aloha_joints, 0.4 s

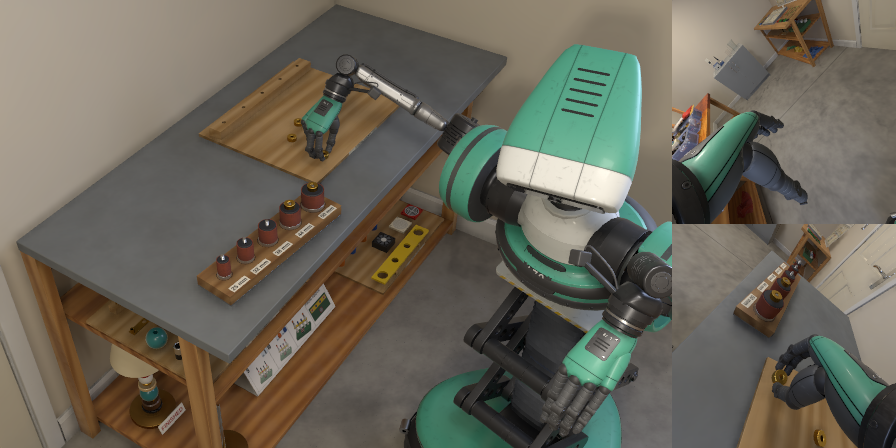R joints -42 32 97 87 95 -98 -65, 85 -676 67, 0 0 -100, 99 10 0, 17, tips 15 30 124, 24 63 125, 6 63 125, -10 43 56, -22 42 51. L joints 129 75 -69 125 91 -98 50, 441 249 308, 0 0 -100, -100 0 0, 96, tips 15 12 123, 21 -106 124, 4 -106 125, -13 -107 122, -28 -104 102. Torso joints 134. Base. Camera 1228 555 1337, -52 -54 -67, -72 69 1
[2.244, 1.302, -1.200, 2.190, 1.591, -1.714, 0.877, 1.00, 0.015, 0.012, 0.123, 0.021, -0.106, 0.124, 0.004, -0.106, 0.125, -0.013, -0.107, 0.122, -0.028, -0.104, 0.102, -0.730, 0.567, 1.693, 1.512, 1.666, -1.705, -1.135, 0.18, 0.015, 0.030, 0.124, 0.024, 0.063, 0.125, 0.006, 0.063, 0.125, -0.010, 0.043, 0.056, -0.022, 0.042, 0.051, 0.134, 0.000, 0.000, 0.000]

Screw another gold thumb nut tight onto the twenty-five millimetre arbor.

[2.247, 1.300, -1.198, 2.187, 1.593, -1.717, 0.877, 1.00, 0.015, 0.012, 0.123, 0.021, -0.106, 0.124, 0.004, -0.106, 0.125, -0.013, -0.107, 0.122, -0.028, -0.104, 0.102, -0.716, 0.614, 1.620, 1.671, 1.679, -1.633, -0.956, 0.03, 0.016, 0.043, 0.120, 0.023, 0.055, 0.123, 0.006, 0.056, 0.123, -0.010, 0.042, 0.056, -0.021, 0.041, 0.052, 0.133, 0.000, 0.000, 0.000]
